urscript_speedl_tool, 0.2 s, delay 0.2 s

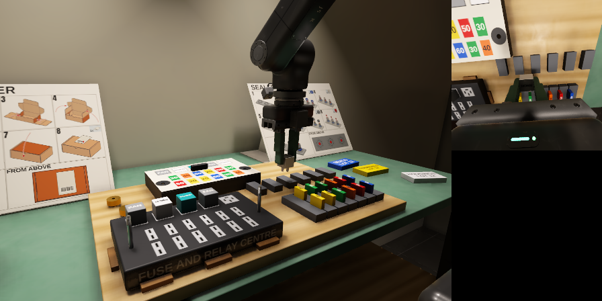R 139 170 597, 0 100 0, 87 0 49, 27. Camera 270, 0 25 97, 100 0 0

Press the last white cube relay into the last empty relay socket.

speedl(in_tool([-0.047, -0.209, -0.001, 0.00, 0.00, 0.00]), a=5)
rq_move(255)
